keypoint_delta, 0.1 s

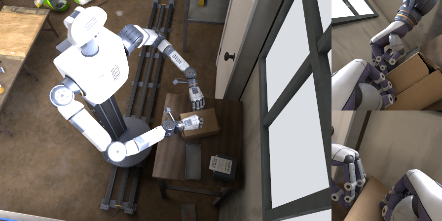R 148 1336 649, 48 78 39, 83 -55 8, 0, tips 21 44 80, 17 47 124, 6 43 74, -10 41 66, -22 39 60. L 135 1356 721, 11 83 -54, -17 56 81, 0, tips 15 -40 124, 22 -50 125, 5 -46 124, -13 -51 122, -27 -53 110. Base. Camera 1435, -3 88 47, 100 3 0

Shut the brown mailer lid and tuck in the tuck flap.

R499506503500500500500500500t501500500i499503501m500500500r500500501l500500500 L500503501499502504501497496t500497499i500502500m500497501 B500500500
